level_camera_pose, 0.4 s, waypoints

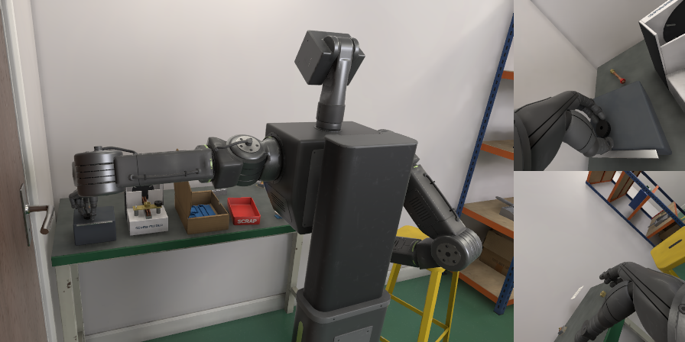R 334 563 1222, -64 -5 76, 77 -4 64, 81, tips 13 -10 103, 18 89 104, 3 90 105, -11 90 102, -24 88 86. L -477 562 1046, 1 100 0, 77 -1 -64, 31, tips 12 -17 104, 20 -59 105, 5 -62 105, -8 -36 47, -18 -35 43. Base. Camera 653, 3 34 94, 100 -8 0
R583641556436495576577496564081t500500500i500500500m500500500r500500500l500500500 L381641512501600500577499436031t500500500i500500500m500500500r500500500l500500500 B500500500

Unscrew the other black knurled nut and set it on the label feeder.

R583641556436494576577496564081 L390633517500600499553499415029t501497500m501501500r500502508l501502507
